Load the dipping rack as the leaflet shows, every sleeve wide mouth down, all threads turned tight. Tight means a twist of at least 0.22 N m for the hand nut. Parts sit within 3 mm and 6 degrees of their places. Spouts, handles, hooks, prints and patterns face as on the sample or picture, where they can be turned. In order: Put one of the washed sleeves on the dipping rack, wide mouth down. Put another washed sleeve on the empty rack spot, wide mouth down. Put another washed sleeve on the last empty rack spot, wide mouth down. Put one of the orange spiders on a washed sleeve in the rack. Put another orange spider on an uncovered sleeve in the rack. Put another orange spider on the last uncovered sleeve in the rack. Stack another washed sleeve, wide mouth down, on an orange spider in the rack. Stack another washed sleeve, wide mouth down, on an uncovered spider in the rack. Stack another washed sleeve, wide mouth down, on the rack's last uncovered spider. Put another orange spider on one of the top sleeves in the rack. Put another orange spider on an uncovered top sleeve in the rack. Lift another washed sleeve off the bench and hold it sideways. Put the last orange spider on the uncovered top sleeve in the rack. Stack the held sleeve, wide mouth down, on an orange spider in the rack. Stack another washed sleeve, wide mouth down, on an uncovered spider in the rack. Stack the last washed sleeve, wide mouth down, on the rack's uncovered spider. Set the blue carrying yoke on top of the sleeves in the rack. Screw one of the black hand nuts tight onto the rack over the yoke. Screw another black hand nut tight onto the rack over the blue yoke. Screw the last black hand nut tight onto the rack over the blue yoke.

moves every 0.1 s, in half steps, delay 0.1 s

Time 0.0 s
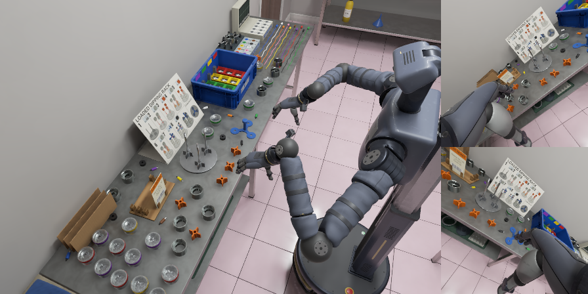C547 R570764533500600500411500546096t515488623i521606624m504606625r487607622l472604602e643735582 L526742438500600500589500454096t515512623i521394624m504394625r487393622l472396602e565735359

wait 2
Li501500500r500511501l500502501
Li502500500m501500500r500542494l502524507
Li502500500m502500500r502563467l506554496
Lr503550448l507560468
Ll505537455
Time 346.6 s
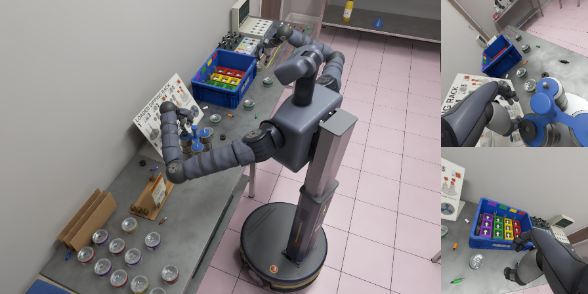C547 R549748633493600494437500578042t515518625i524575626m506575625r490540566l478539560e640736610 L449780542499600500459500409031t514471623i524425626m506424625r490460566l479461559e450748445

L513504489t507511502
L510506486t504513502
L507506485t502515501
L505506483t499516501
L503504484t497517501
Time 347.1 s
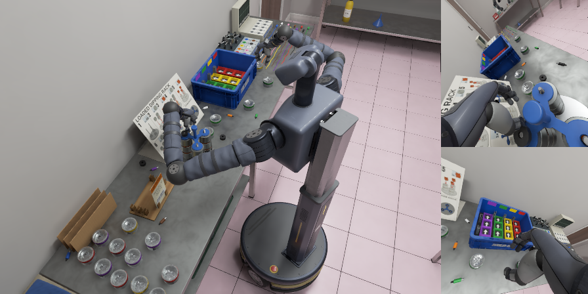C547 R550748633493600494437500578042t515518625i524575626m506575625r490540566l478539560e640736610 L453779541499600500460500408035t523474624i524425626m506424625r490460566l479461559e451748443

L498504484t495517501
L494502502t494516501
Lt492515500
hold
Lt490510500
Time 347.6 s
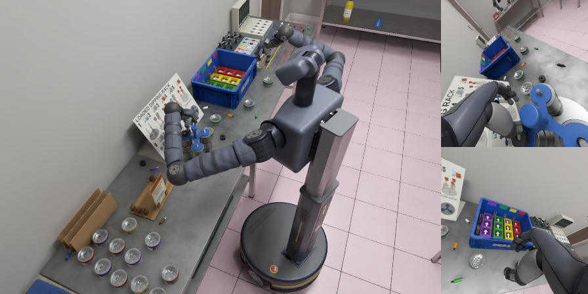C547 R550748633493600494437500578042t515518625i524575626m506575625r490540566l478539560e640736610 L454779541499600500460500408045t525485624i524425626m506424625r490460566l479461559e451748443

Lt488509500
Lt487508500
L490496495t486507500
L488478496t484506499
L488472496t482505499
Lt481505499
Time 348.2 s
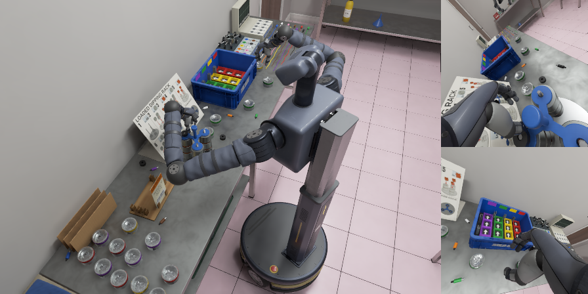C547 R550747633493600494437500578042t515518625i524575626m506575625r490540566l478539560e640736610 L454777540500600500461500408044t521484625i524425626m506424625r490460566l479461559e451748443

L490498497t482505499
Lt503496500
Lt510493501
hold
L503498501
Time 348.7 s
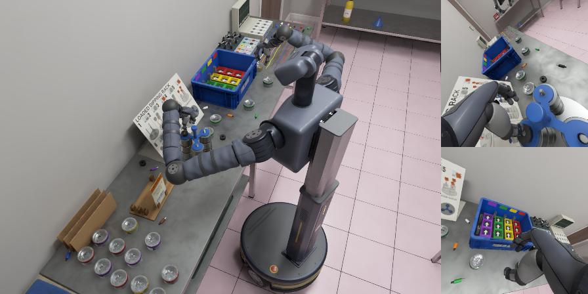C547 R549748633493600494437500578042t515518625i524575626m506575625r490540566l478539560e640736610 L453776540499600500460500408044t512484625i524425626m506424625r490460566l479461559e450747443

R500500500 L503500501
L501500497
L501500497
hold
hold
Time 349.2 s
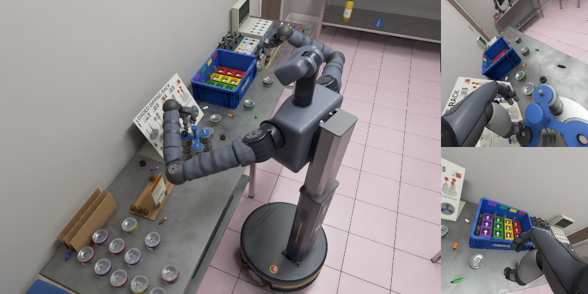C547 R549748633493600494437500578042t515518625i524575626m506575625r490540566l478539560e640736610 L453775540499600500460500408042t514482625i524425626m506424625r490460566l479461559e450747443

L497500497500490500500
L493500492499480498500
L491500488499472498500
L491500486500468500500
L490500484500466500500
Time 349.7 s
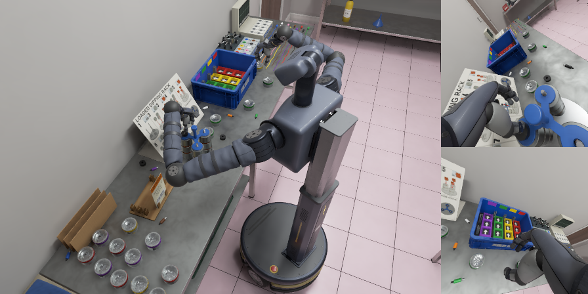C547 R549748633493600494437500578042t515518625i524575626m506575625r490540566l478539560e640736610 L452776538500600500475500403042t514482625i524425626m506424625r490460566l479461559e451746440

L488500485500464500500
L488500485500464500500
L488500485500464500500
L488502485500464500500
L488502485500464500500
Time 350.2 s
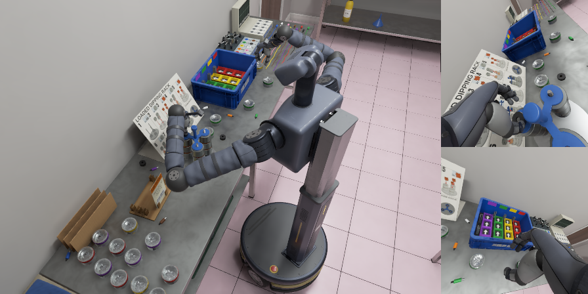C547 R549748633493600494437500578042t515518625i524575626m506575625r490540566l478539560e640736610 L448776534500600500508500400042t514482625i524425626m506424625r490460566l479461559e452745433

L491502488500470500500
L494504489500476500500t501495500i500505500m500504500
L496516495t501494500i500506500m500505500
L499526498500496500500t501494500i500506500m500505500
L500520500t500499500i500506500m500505500
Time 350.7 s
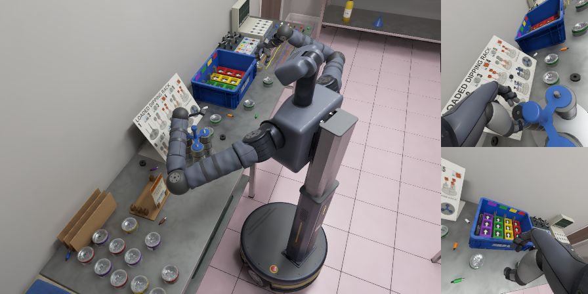C547 R549748633493600494437500578042t515518625i524575626m506575625r490540566l478539560e640736610 L447779532501600500529500404033t515478625i524431626m506429625r490460566l479461559e453745429

Li500506500m500505500
L500502500500502500500t500500499i500506500m500505500
R500500500 L500500500500504500500i499502499m500505500
L500500500500510500500m500505500
L500500500500522500500t501487498i499507498m500504498r500500499
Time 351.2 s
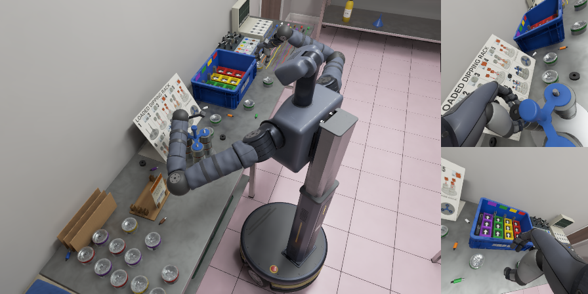C547 R549748633493600494437500578042t515518625i524575626m506575625r490540566l478539560e640736610 L447780532501600500527500404029t515479624i524435626m506435626r490460566l479461559e453745429

L499500498500538500500t502476494i498513497m500508496r500500497l500500497
L499500498500552500500t501475494m500508496
L500500500500560500500i498513496m500509496r500500497
L500500500500562500500t499478494r500500497l501499498
L500500500502560499500t499477493i498515495m500510496r500500497l501499498
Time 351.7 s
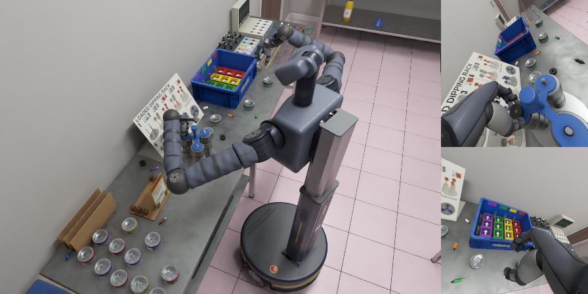C547 R549747633493600494437500578042t515518625i524575626m506575625r490540566l478539560e640736610 L447780532501600500485500401025t517476624i524436626m506436625r490460562l479460556e453745431

L500500500502558499500t499478494i498513496r500500497l501499498e491502535
L500500500501550502500t499475492i498515495r500500497l500500498
L498500501501540502500t499472491i498516495m500512495l500500498
L498500501500522500500t499469489i497518494m500513494r500499498l500500498
Ll500499498
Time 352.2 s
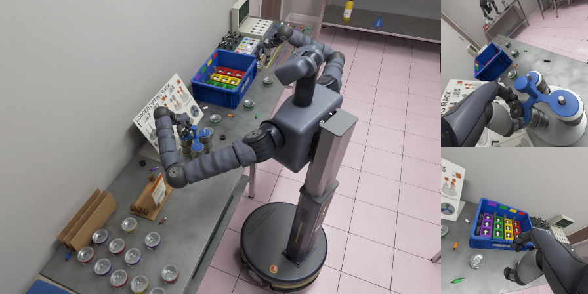C547 R549747633493600494437500578042t515518625i524575626m506575625r490540566l478539560e640736610 L447780532501600500444501417025t517476624i525436626m506436625r490460558l479459553e451747439

Lr500499499
Lr499499499
Lt499477493i498513496m500510496
L498500501500492500500t499492499i499505499m500503499r500500501
L498500501500484500500t500501500i500499500m500499500r501501501
L500500500500474500500t500502500i500498500m500498500
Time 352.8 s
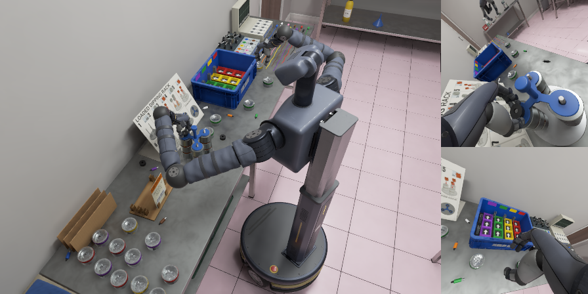C547 R549747633493600494437500578042t515518625i524575626m506575625r490540566l478539560e640736610 L447780532501600500448500414027t517477625i525435626m506435625r490459558l478459551e451747438

L500500500500462500500t500503500i500497500m500497500
L500500500500440500500t500503500i499496500m500496500
L500500500498420501500t500505499i499491499m500493500r500501502l500502504
L502500499500410500500t499503499i499493499m500494500r499499505l500501503
L502500499500414500500t499500500r499499505l500500504
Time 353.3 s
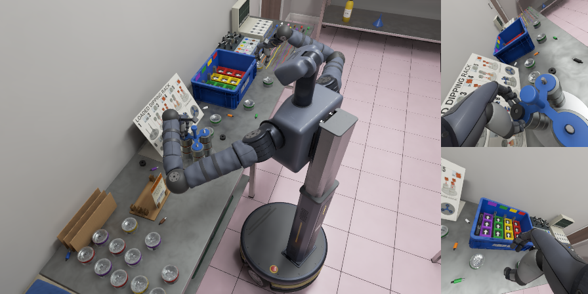C547 R549747633493600494437500578042t515518625i524575626m506575625r490540566l478539560e640736610 L447780532501600500505499400041t516483624i524426625m506427625r491460560l478460554e453744430

L500498500500446500500t499498500i500499500r500500503l500501504
L498498501500480500500r500501503l500501504
L500500500500496500500r500500502l501501503
Lr500500502
hold
